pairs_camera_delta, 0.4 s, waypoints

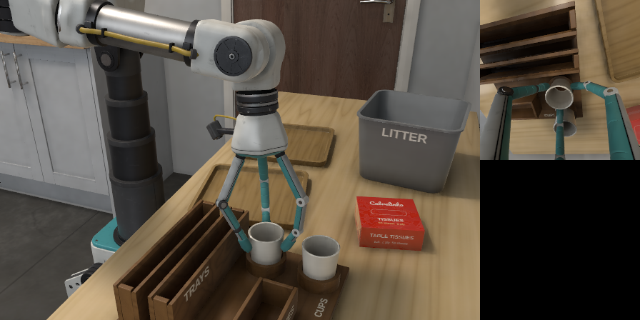R 41 124 729, 7 95 29, 90 -19 40, 51, tips 0 -31 199, 28 16 199, -28 16 199. Base. Camera 497, -1 -90 -44

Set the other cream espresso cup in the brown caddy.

position x=+5 y=-28 z=-6 rotation rx=+0.1 ry=-4.4 rz=-1.5 grip=+14 thumb thumb_x=+0 thumb_y=-10 thumb_z=+0 index index_x=+7 index_y=+4 index_z=+0 middle middle_x=-8 middle_y=+4 middle_z=+0 | base forward=+0 left=+0 turn_left=+0.0
